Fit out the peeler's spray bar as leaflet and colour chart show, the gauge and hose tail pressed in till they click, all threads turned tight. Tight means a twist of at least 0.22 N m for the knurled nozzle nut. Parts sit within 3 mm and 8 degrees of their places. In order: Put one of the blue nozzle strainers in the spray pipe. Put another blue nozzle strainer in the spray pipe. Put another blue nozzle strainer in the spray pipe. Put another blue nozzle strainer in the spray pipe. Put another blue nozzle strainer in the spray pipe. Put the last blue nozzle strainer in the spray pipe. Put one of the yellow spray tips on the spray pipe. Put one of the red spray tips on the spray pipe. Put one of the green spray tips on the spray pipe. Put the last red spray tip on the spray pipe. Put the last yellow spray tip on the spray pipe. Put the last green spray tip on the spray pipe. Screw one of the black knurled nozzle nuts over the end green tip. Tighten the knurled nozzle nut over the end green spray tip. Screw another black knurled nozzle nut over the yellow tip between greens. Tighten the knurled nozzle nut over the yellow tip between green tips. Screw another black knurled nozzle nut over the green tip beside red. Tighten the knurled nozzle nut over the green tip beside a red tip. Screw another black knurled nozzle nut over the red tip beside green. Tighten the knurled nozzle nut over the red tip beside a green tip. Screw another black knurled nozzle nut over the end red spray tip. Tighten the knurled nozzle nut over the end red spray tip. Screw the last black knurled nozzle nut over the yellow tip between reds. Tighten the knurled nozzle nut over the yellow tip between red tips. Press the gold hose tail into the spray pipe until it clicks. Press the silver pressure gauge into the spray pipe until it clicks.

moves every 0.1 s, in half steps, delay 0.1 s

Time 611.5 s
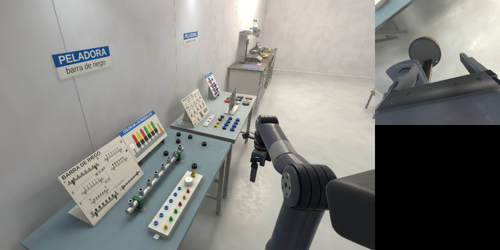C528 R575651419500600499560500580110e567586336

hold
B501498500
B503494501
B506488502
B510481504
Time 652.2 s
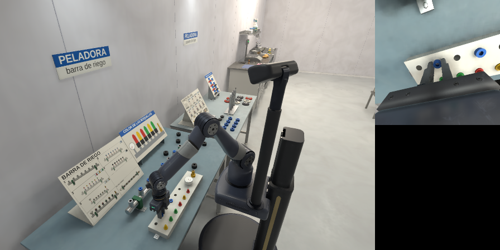C528 R466724428500600500544500590020e523611457

R502454500500500500494
R503426505
R500404508
R498394518
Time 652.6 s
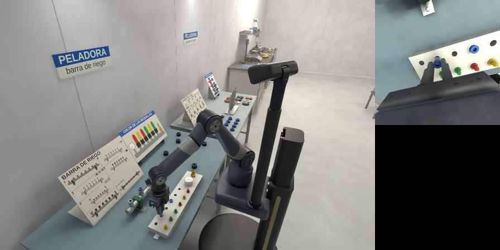C528 R466712428500600500544500590020e529605461

R497396530500500500500
R492406549
R487420567
R482440586
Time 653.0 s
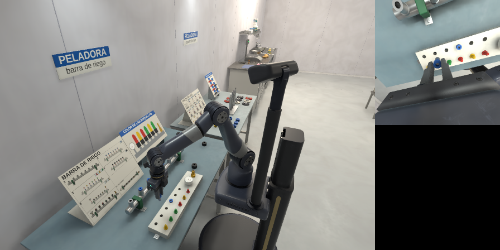C528 R465693434500600500544500590020e534600466

R481464598
R480488604
R480504606
R479516608
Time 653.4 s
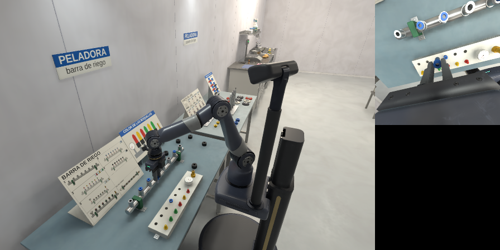C528 R460685454500600500544500590020e537597475

R479524608
R481526602
R481526600
R484528581
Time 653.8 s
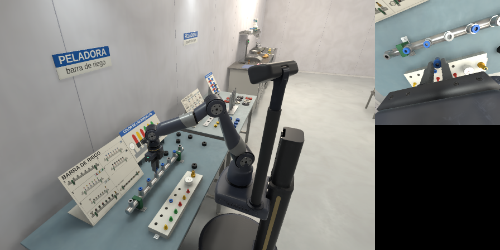C528 R456690477501600499544500590020e533598483

R489530559
R496526532
R501522513
R502516500
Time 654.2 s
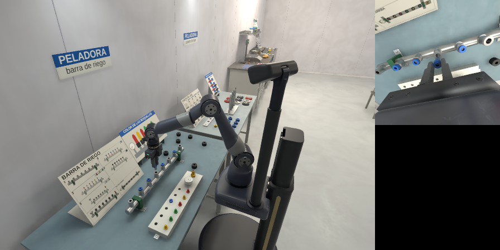C528 R453696490501600500544500590020e529600488

R502508500
R502504500
hold
hold
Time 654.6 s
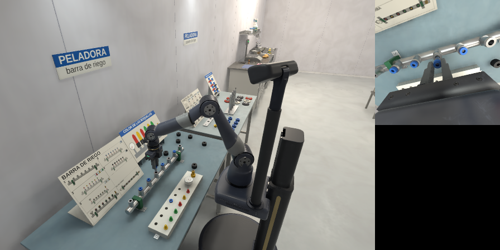C528 R453698490500600500544500590020e528601488

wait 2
R504512501
R504526501
R502532500
R502532500
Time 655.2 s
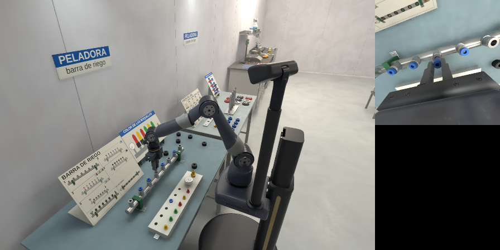C528 R453702490501600500544500590020e526602488

R502526500
R502516500
hold
hold
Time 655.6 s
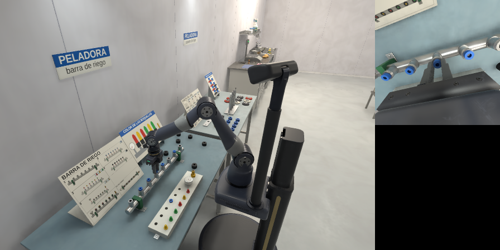C528 R453707490500600500544500590020e524603488

hold
hold
R502500500500500500515
hold
hold
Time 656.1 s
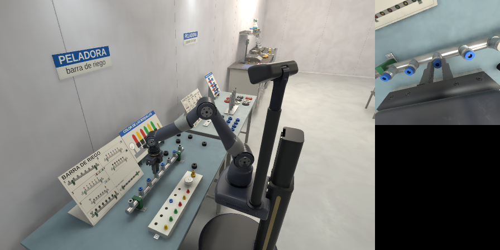C528 R453708490501600500544500590031e524604488

hold
R502494500
R504480499
R508466494
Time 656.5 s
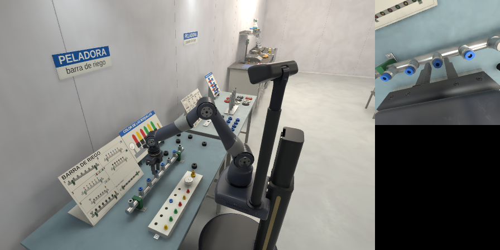C528 R453707490501600500544500590035e524603488

R519474474
R531490450
R545504429
R555510413
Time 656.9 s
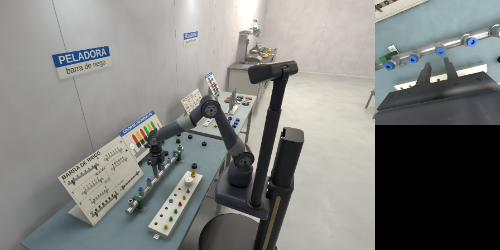C528 R458703482500600500544500590035e529600485

R561512404
R558512407
R555518411
R554526417
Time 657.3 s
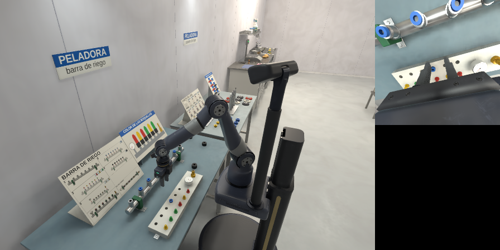C528 R470706462500600501544499590035e535597477

R540542438
R523554465
R512548484
R505532495
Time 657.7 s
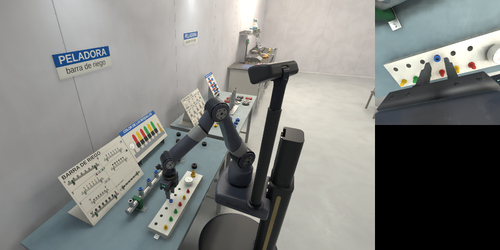C528 R477717450500600501544499590035e534599470

R502516500
R501508502
R501504502
hold
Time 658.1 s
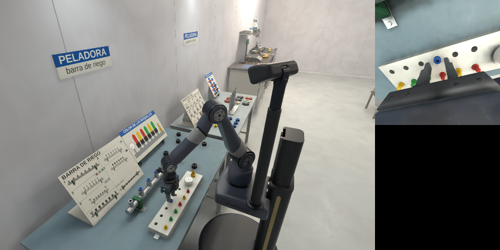C528 R477719450500600500544500590035e532600470

hold
hold
R500514500
R500526500
R501524502
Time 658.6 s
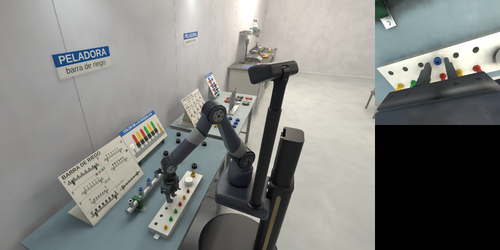C528 R477723450500600500544500590035e530602469

R501514502
hold
R502500500
R502498500500500502480
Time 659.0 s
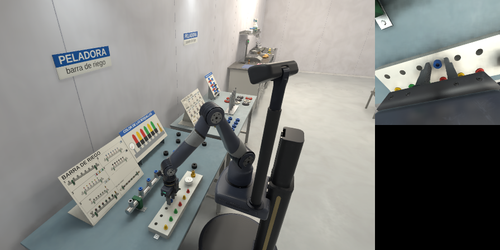C528 R477725450500600500544500590035e529602468

hold
R502498500500500500500
hold
R501496502
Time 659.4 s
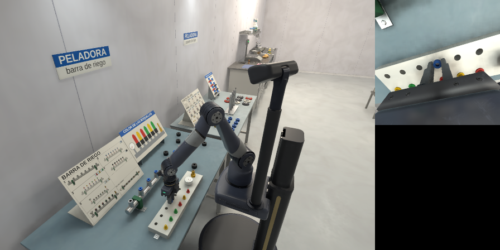C528 R477724450500600500544500590020e529602468

R501478502500500500494
R501454502
R501424502
R500404506
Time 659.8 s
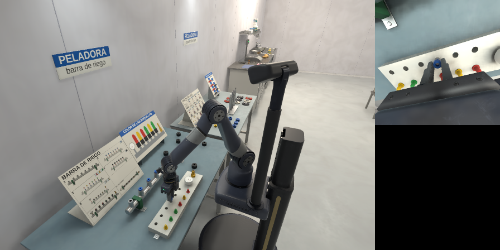C528 R477715450500600500544500590020e535598471

R500394516
R499396531
R496404550
R496416567
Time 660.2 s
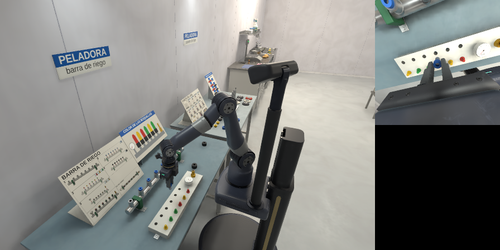C528 R476693456500600500544500590020e546592477

R494440583
R492458599
R490480605
R489498609
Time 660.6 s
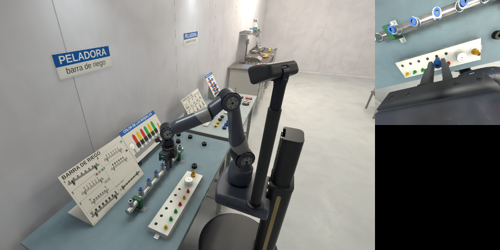C528 R475684473500600499544500590020e551590482

R491512611
R491520609
R491524609
R489524609
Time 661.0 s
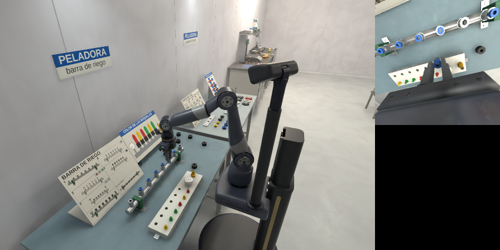C528 R473687496501600499544500590020e549591488

R490524607
R491524603
R494526583
R496528559
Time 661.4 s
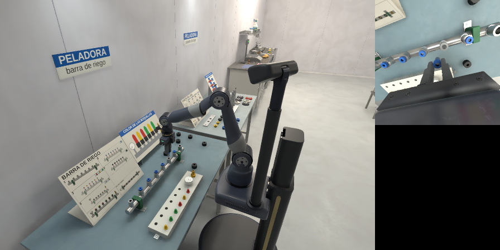C528 R471692518501600499544501590020e543594496

R499526529
R501522511
R502516500
R502510500
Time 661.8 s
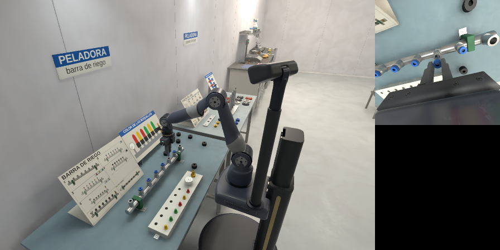C528 R470697524500600500544500590020e539596500

hold
R502500500
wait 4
R502512500
R502526500
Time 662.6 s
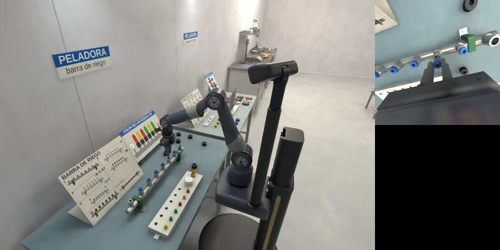C528 R470699524500600500544500590020e538596500

R500534500
R502534500
R502528500502500500500
R502518500
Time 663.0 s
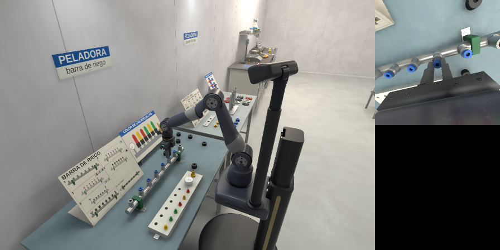C528 R470705524501600500544500590020e535598501

hold
hold
hold
R502500500500500500515
hold
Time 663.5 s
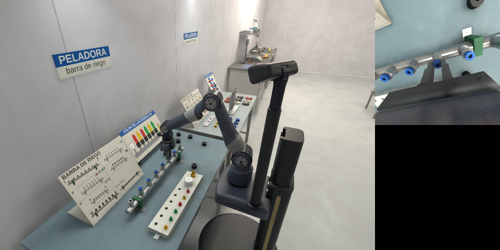C528 R470708524500600500544499590020e534599501

hold
R502498500
hold
hold
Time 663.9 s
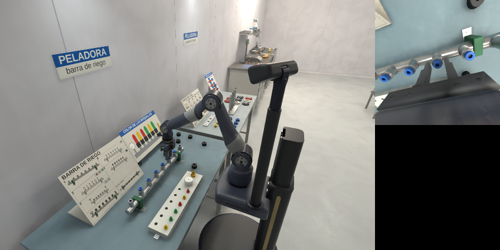C528 R470708524500600500544499590035e534599501

R502488499500500502493
R503472497
R509468482
R517482459
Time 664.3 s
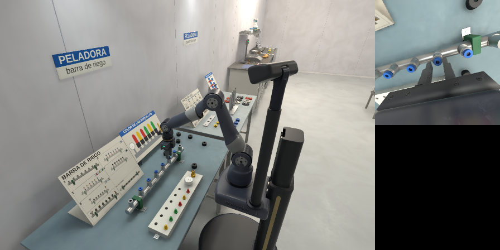C528 R470704523500600500544500590028e536598501

R527498435
R534508414
R538512398
R540512397
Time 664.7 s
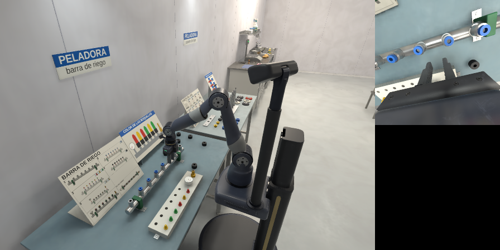C528 R476704507500600501544500590028e541594495

R540512397498500500500
R540512397
R541512395
R540512397
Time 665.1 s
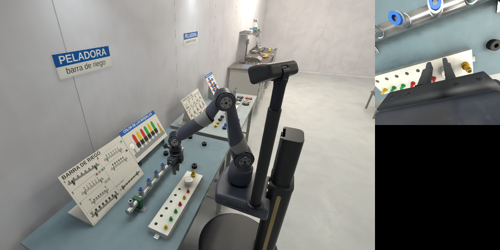C528 R484707485500600501544499590028e546592487

R540512397
R537512400
R535516410
R528520429
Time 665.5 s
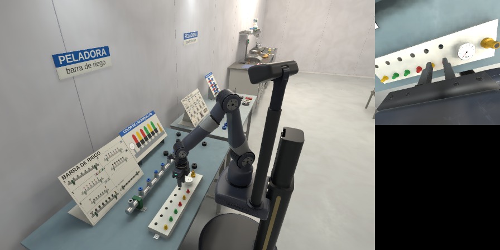C528 R493710461499600501544499590028e549591477

R517522457
R507524481
R503520497
R502512500498500500500
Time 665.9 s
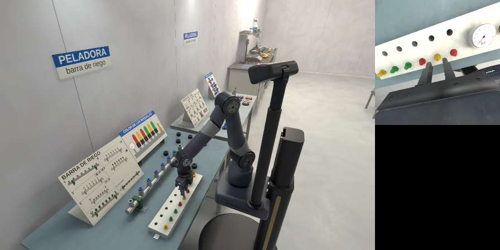C528 R495715455500600501544499590028e547592474

R500506500
hold
R501500502
R501500502
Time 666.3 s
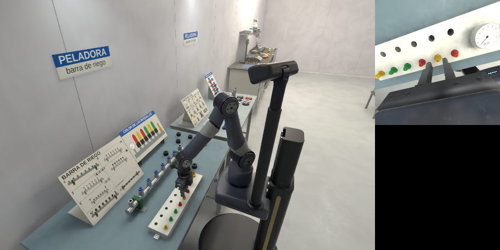C528 R495716455500600500544500590028e546593474

hold
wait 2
R501512502
R501524502
R501528502
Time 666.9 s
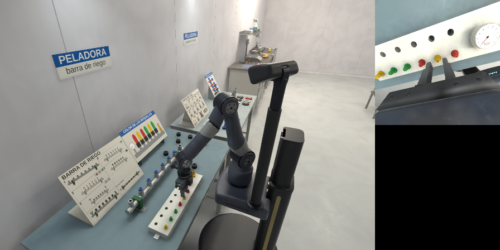C528 R495717455500600500544500590028e545593474

R502524500
R502516500
R501510502
hold
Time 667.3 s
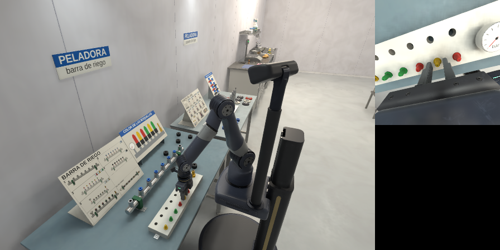C528 R495723455500600500544500590028e541595472

hold
R500498500500500500480
hold
hold
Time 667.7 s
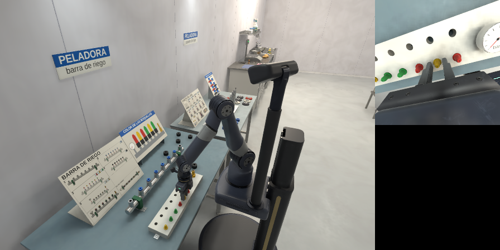C528 R495723455500600500544500590022e540595472

hold
R501496502
R501478502
R501456504
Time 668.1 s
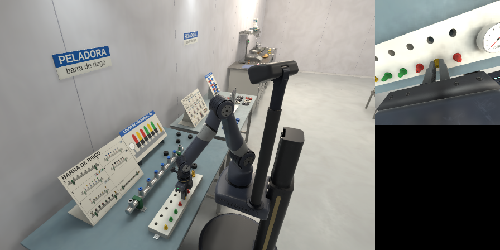C528 R495723455500600500544500590012e541595472

R497430514
R491416529
R483420551
R475434574
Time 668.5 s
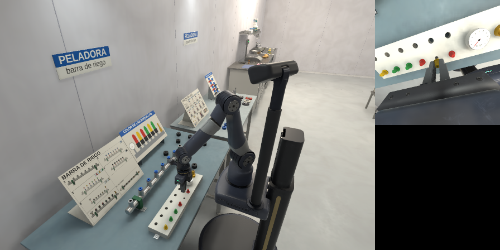C528 R494710458500600500544500590012e550591477

R469456591
R465474597
R463482600
R464486602
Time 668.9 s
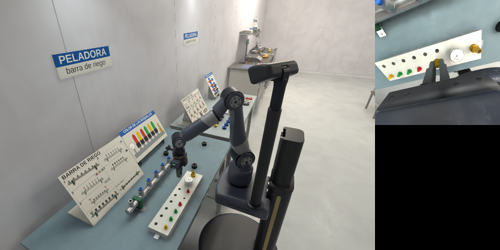C528 R488699475500600499544501590012e554589483

R464488602
R465486600
R465486600
R465486600
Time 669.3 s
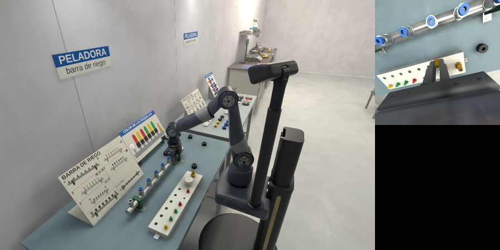C528 R479696499500600499544501590012e548591491

R465488598502500500500
R466490593
R477500568
R484510546
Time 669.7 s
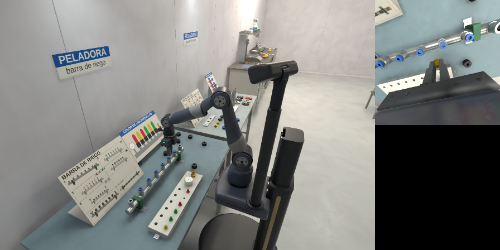C528 R472693519500600499544500590012e541594498

R492516523
R500518508
R502514500
R502508500
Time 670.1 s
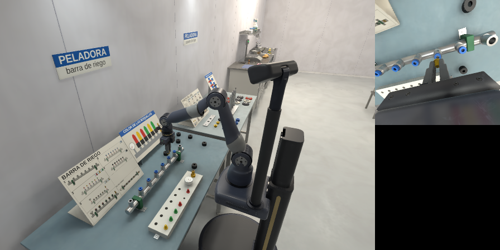C528 R470696524500600500544500590012e539596500

hold
R502502500
hold
hold
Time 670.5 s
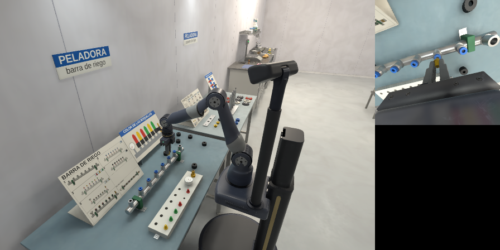C528 R470698524500600500544500590012e538596500

hold
R502508500
R502516500
R502522500
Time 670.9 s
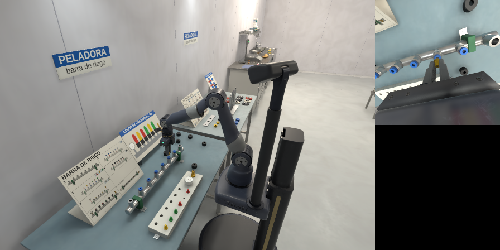C528 R470700524500600500544500590012e538597500

R502522500
R502518500
R502512500
R502506500
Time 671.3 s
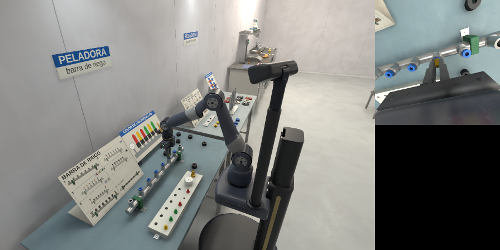C528 R470704524500600500544500590012e536597501

hold
hold
R502500500500500500516
hold
hold
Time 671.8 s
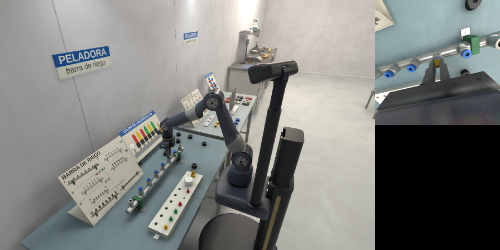C528 R470704524500600500544500590018e536598501

hold
R500488500
R500468498
R506460491
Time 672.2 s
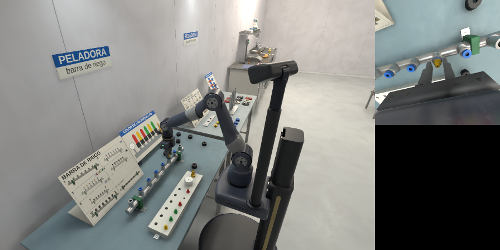C528 R470703524500600500544500590028e536598501

R514470479
R525488459
R537506435
R546518417
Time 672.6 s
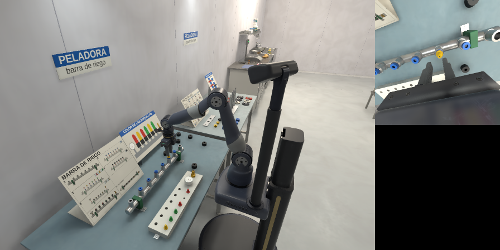C528 R473698517500600500544500590028e543594496

R551522410
R551522410
R552522406
R550522407
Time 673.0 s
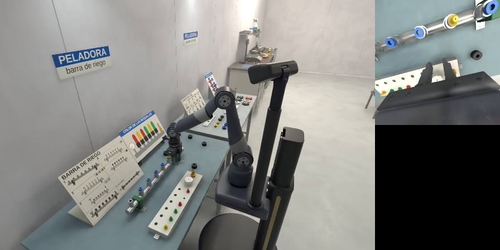C528 R483702500500600501544500590028e548591490

R552522406
R551522410
R550522409
R545524419
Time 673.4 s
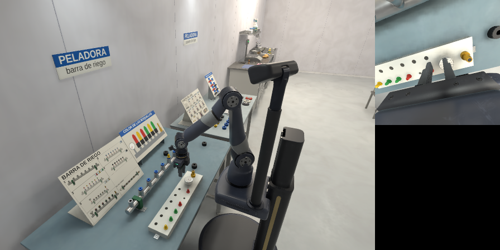C528 R493707480500600501544499590028e553589484

R534528440
R521528464
R510524484
R503520497
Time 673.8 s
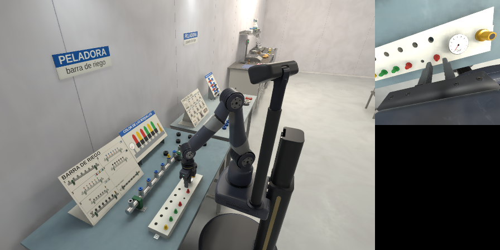C528 R500713466500600501544499590028e553590480

R500512500
R500506502
hold
hold
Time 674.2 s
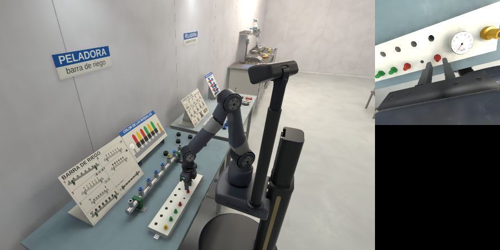C528 R501716466500600500544500590028e550591479

R502500500
hold
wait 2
R500512500
R500526500
